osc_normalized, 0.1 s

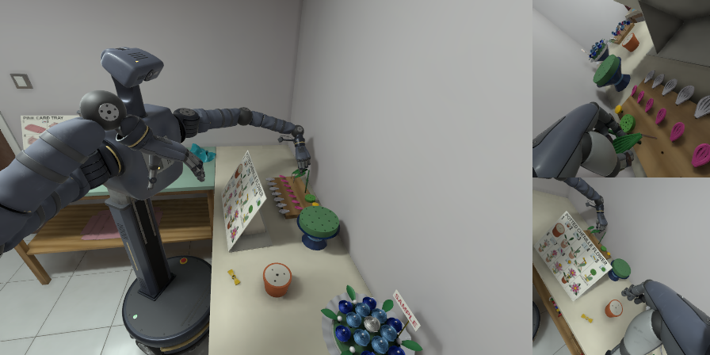R 360 -179 462, 0 0 -100, 57 82 0, 96, tips 15 -12 123, 21 106 124, 4 106 125, -13 107 122, -28 104 102. L 530 565 138, 19 -2 -98, -44 89 -10, 10, tips 16 -29 124, 15 -65 125, 6 -43 70, -10 -41 63, -21 -39 57. Base. Camera 757 -569 802, -30 79 -53, 92 38 5

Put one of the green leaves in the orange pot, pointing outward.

[0.000, 0.000, 0.000, 0.000, 0.000, 0.000, -1.00, 0.000, 0.000, 0.000, 0.000, 0.000, 0.000, 0.000, 0.000, 0.000, 0.000, 0.000, 0.000, 0.000, 0.000, 0.000, 0.020, -0.091, 0.115, -0.041, -0.021, -0.087, 1.00, 0.000, 0.000, 0.000, 0.000, 0.000, 0.000, 0.000, 0.000, 0.000, 0.000, 0.000, 0.000, 0.000, 0.000, 0.000, 0.000, 0.000, 0.000]
